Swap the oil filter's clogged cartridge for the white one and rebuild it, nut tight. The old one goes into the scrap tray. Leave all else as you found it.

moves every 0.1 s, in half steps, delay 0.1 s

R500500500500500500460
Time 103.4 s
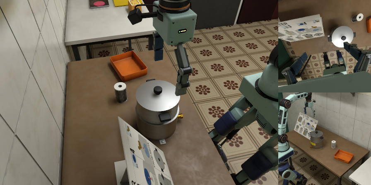C544 R517591360500600500470500595138e599526392

R499510513500506500460
R497528533500516500460
R493546555500526500460
R491558570500534500460
R491564578500538500460
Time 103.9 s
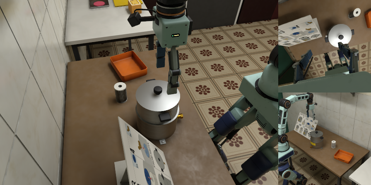C544 R516599369501600500484500599099e600526394

R493568581501540502461
R492566579501540502500
R491562575500538500500
R493552562500530500500
R495536544501520502500
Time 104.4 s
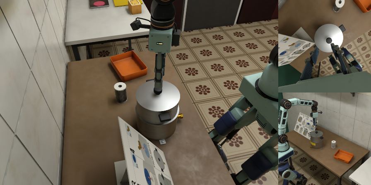C544 R514617390501600500521500598053e599526397

R498520525501512502500
R500512514500508500500
hold
hold
hold
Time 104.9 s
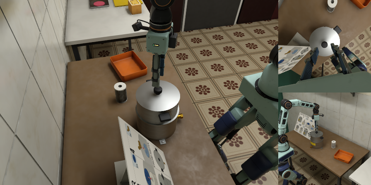C544 R513621396500600500530500596053e598526398

R500500500
R500506500
R500524500
R500544500
R500552500
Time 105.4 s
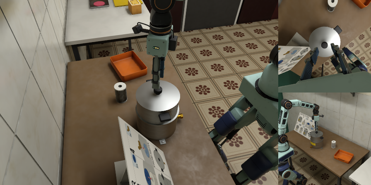C544 R513624395500600500529500596053e597526398

R500548500
R502538499
R500526500
R500512500
hold
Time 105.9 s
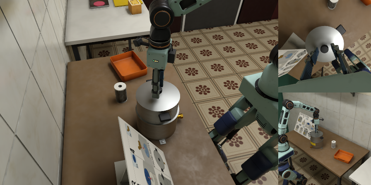C544 R513635395500600500529500596053e593528397

hold
R500498500500500500468
hold
hold
hold
hold
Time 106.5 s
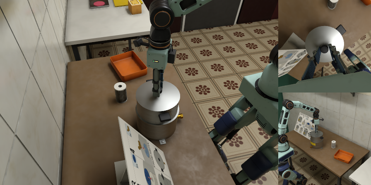C544 R514635395500600500529500596031e593528397

hold
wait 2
R500490500
R502476496
R513456480
R529444460
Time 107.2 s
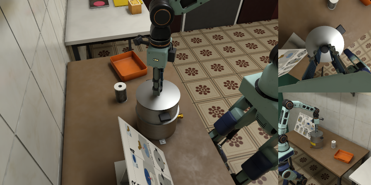C544 R514633395500600500529500596030e594527397

R546462434
R558488417
R561500410
R562502409
R561504407
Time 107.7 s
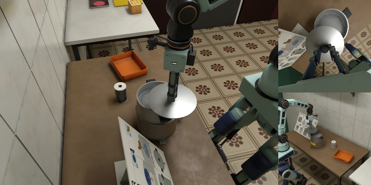C544 R526625377500600500529500596030e606524396

R562508409
R558528417
R550552427
R537580443
R525596462
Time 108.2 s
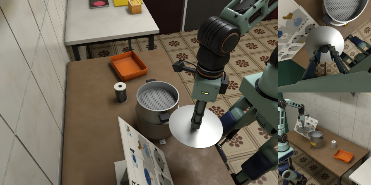C544 R542632353500600501529500596030e611523393

R519606474
R511606481
R508608487
R506604494
R502588499
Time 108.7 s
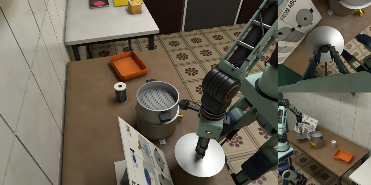C544 R547661346500600500529499596030e598529382

R500572500
R498548501
R499532503500500500522
R501514502
R500504500
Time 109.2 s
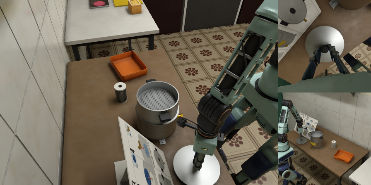C544 R547678346500600500529500596031e588536375

hold
hold
hold
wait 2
R500478500
R498452501500500500476
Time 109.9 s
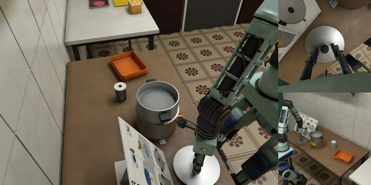C544 R547679346500600500529500596052e588536375

R492428505
R481412515500502500500
R469408525500504500500
R457414533500506500500
R450418537502506499500
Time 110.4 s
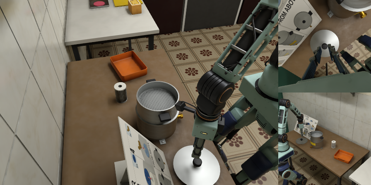C544 R543659349500600500531500595029e598528384

R447418539502506499500
R444422542502508499500
R438428548500508500500
R431444552500508500500
R425458556502510499500
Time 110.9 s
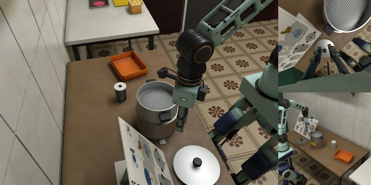C544 R529637360500600500537500593029e601526390

R420472560502510499500
R420486560500510500500
R432516554501510502500
R445546541501506502500
R469560522
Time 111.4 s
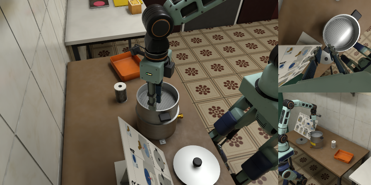C544 R508632375501600500545500589029e589531391

R490558507501502502500
R502542499
R502528499
R500514500
hold
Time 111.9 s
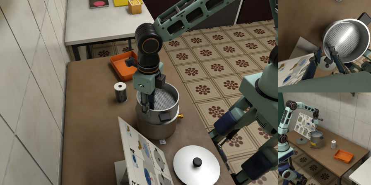C544 R504645378500600500547499588029e582535390

hold
R500500500500500500471
hold
hold
hold
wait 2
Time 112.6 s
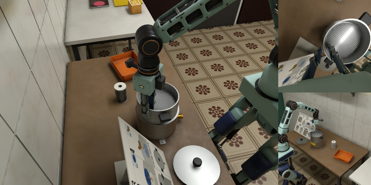C544 R504645378500600500547500588025e582535390

hold
hold
hold
hold
R500486500
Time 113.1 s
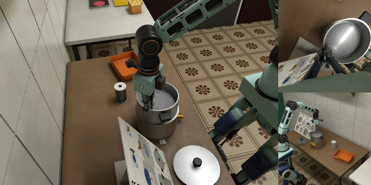C544 R504645378500600500547500588004e582535390

R501468502
R501440504
R502418513
R504422543
R508440574
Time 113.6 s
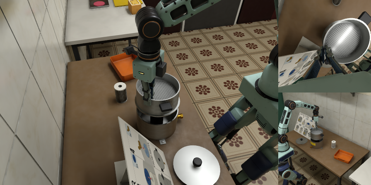C544 R504631380500600500547500588004e586532392

R509468594
R510488603
R512500607
R511502608
R509512606
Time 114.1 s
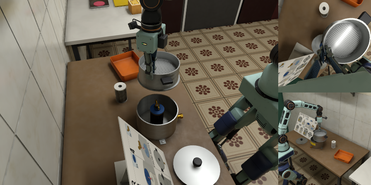C544 R507626407500600499546501589004e591529400

R509526602
R509548587
R507566577
R505586552
R502598529
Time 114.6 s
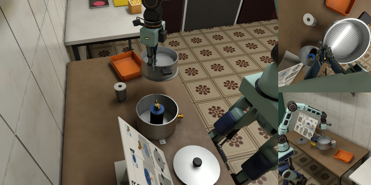C544 R509638432500600499547501589004e587531407

R502602511
R501602504
R498582501
R502566499
R502544499
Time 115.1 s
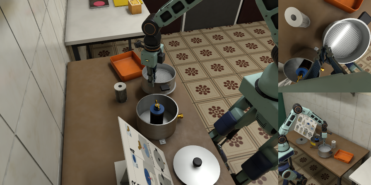C544 R510664434500600500547500588004e575539410

R500530500500500500523
R500514500
hold
hold
hold
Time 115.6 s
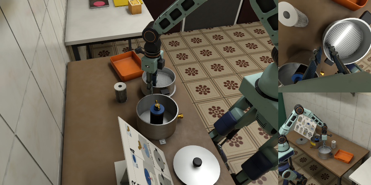C544 R510670434500600500547500588029e571541411

hold
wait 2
R500472500
R501442497500500500510
R501422487501506502500
R503420472500514500500
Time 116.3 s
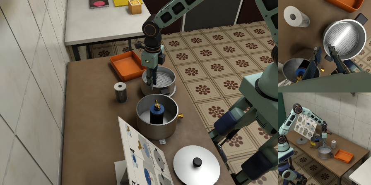C544 R510662434500600500547500588032e575539410

R504430445500530500500
R507448419502542499500
R510464405501548497500
R509472401499550498500
R509484404497550499500
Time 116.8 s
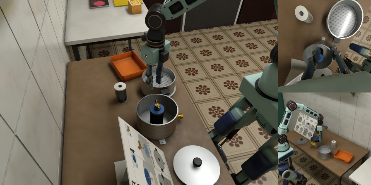C544 R512646415500600501574500567039e586531401

R509494408499548498500
R506500432499536498500
R503502457500522500500
R503504479498512501500
R500506493
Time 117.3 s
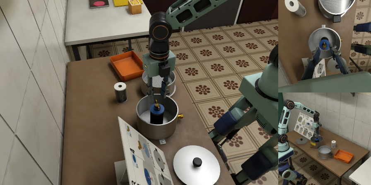C544 R514645396500600501592500539039e589530393

hold
hold
hold
R501524497
R501546497
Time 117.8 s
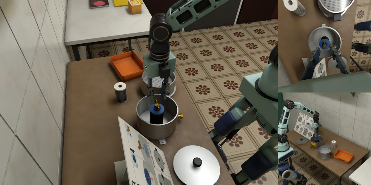C544 R513646396500600500592500538039e589530393

R499548498
R500532500
R501516502
hold
R500500500
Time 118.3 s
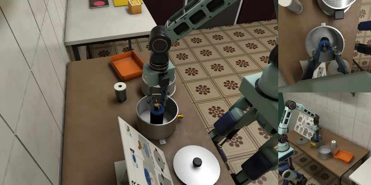C544 R513655395500600500592500538039e585533391

R500500500500500500469
hold
hold
hold
hold
hold
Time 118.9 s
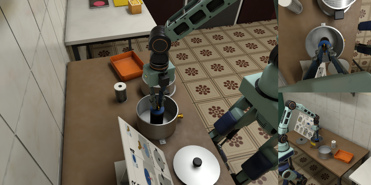C544 R514655395500600500592500538017e585533391

hold
hold
R499500498500476500500
R500500500500448500500
R500500500500420500500
R500498500500398500500
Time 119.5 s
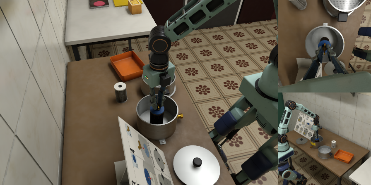C544 R514655395500600500583500555016e584533393

R500498500500386500500
R500498500500386500500
R500498500500384500500
R500498500500386500500
R500498500501384502500
